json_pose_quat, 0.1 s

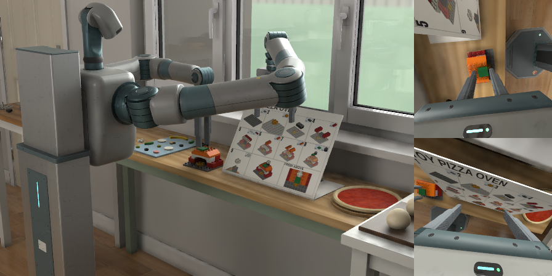R 543 -374 242, 0 0 -100, 13 -99 0, 128. L 498 -69 96, 0 -1 -100, -100 -5 0, 39. Base. Camera -1018 -1534 692, 70 67 -26, 69 -72 0
{"right": {"position": [0.543, -0.374, 0.242], "rotation": [0.001, -0.998, -0.064, 0.000], "gripper": 0.128}, "left": {"position": [0.498, -0.069, 0.096], "rotation": [0.002, 0.724, -0.690, 0.002], "gripper": 0.039}, "base": [0.000, 0.000, 0.000]}

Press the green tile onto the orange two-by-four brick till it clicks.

{"left": {"position": [0.499, -0.069, 0.088], "rotation": [0.002, 0.724, -0.690, 0.001], "gripper": 0.013}}
